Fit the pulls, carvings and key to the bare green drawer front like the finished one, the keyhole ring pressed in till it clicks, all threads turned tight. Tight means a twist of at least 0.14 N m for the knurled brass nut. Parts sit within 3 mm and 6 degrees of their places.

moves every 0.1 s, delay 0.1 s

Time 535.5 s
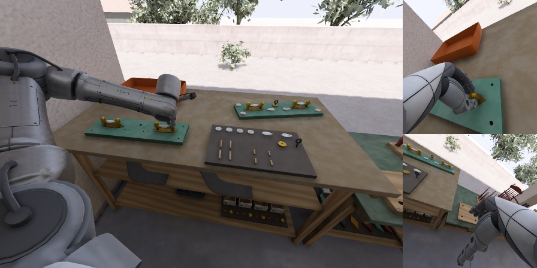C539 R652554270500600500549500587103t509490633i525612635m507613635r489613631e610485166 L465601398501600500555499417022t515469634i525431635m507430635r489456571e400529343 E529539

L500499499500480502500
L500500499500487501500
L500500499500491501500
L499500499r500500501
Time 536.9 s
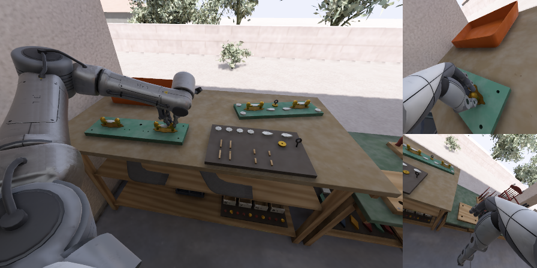C539 R652554270500600500549500587103t509490633i525612635m507613635r489613631e610485166 L465601398500600500578500437016t516467634i526436635m507435635r489456572e406530347 E529539

Lt501493499i500501500m500503499r500500499
Lt501489497i499504499m500506498r500500497
Lt501490497
Lt501490497i499505498m500507497r500500497
Lt500491498r500500497
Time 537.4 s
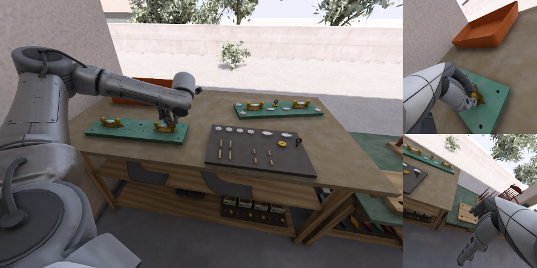C539 R652554270500600500549500587103t509490633i525612635m507613635r489613631e610485166 L465601398500600500578500437013t516465634i525436635m507436635r489456568e406530347 E529539

Lt500491498r500500497
L499499499500504500500t500491498m499506498r500500497
L500499499500510500500t500490497r500499497
L500499499500520500500t501490497r500499497
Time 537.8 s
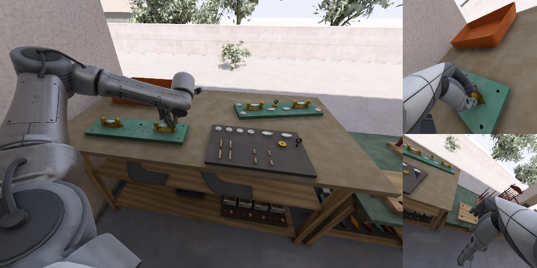C539 R652554270500600500549500587103t509490633i525612635m507613635r489613631e610485166 L465601398500600500574500432013t516465634i525436635m506436635r489456564e404530346 E529539

L499499499500530500500t500490498r500499497e477497485
L499499499500540499500t500491498
L499500499500548499500t500489497m500506498r500499498
L499500499500553499500t500488496i499506498m500507497
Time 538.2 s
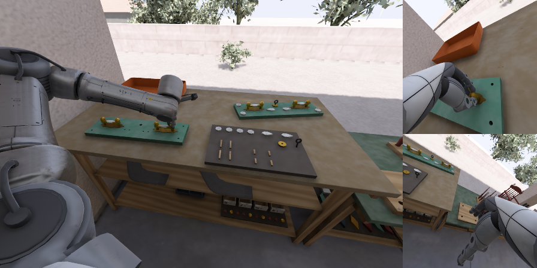C539 R652554270500600500549500587103t509490633i525612635m507613635r489613631e610485166 L465602398500600500526500404012t516465634i525436635m506437635r489455561e392529337 E529539

L499499499500554499500t501486495r500498499
L499499499500552499500t500487496m500508497e479491476
L500500499500550499500t500487496
L500500499500546499500t500488496i499507498m500508496
